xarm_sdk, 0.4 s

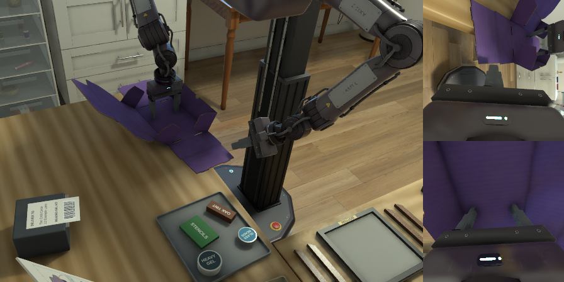R 330 -50 815, 0 -1 -100, 99 11 0, 79. L 211 221 830, 48 -61 -63, -10 -75 66, 0. Base. Camera 788 1008 1623, -41 -66 -63, -88 48 7
right.set_servo_cartesian([330.2, -50.2, 814.8, -180.0, 0.3, 96.3])
right.set_gripper_position(613)
left.set_servo_cartesian([211.2, 220.5, 830.3, 133.6, -25.0, 16.3])
left.set_gripper_position(0)
base.move(0.0, 0.0, 0.0)

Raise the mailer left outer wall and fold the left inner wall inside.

right.set_servo_cartesian([329.7, -51.0, 806.4, -179.8, 0.4, 96.3])
right.set_gripper_position(618)
left.set_servo_cartesian([220.9, 236.0, 776.5, 128.6, -26.2, 19.1])
left.set_gripper_position(2)
